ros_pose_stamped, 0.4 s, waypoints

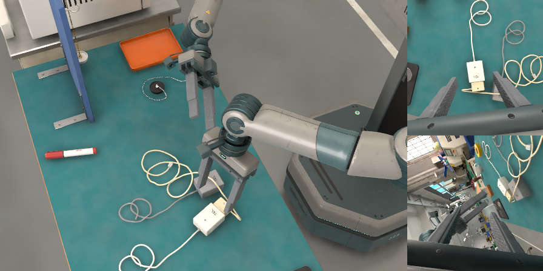R 725 64 175, 32 94 -13, -53 7 -84, 66. L 768 242 121, 25 10 -96, 37 -93 0, 80. Camera 1038 789 1254, -23 -52 -82, -92 39 1
right_pose: {position: {x: 0.7255, y: 0.0639, z: 0.1748}, orientation: {x: -0.678, y: 0.322, z: 0.073, w: 0.656}}
right_gripper: {position: 0.0658}
left_pose: {position: {x: 0.7676, y: 0.2420, z: 0.1207}, orientation: {x: -0.973, y: -0.185, z: -0.132, w: 0.025}}
left_gripper: {position: 0.0800}

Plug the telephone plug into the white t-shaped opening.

right_pose: {position: {x: 0.7253, y: 0.0641, z: 0.1751}, orientation: {x: -0.681, y: 0.317, z: 0.070, w: 0.657}}
left_pose: {position: {x: 0.7666, y: 0.2415, z: 0.1280}, orientation: {x: -0.974, y: -0.186, z: -0.131, w: 0.021}}
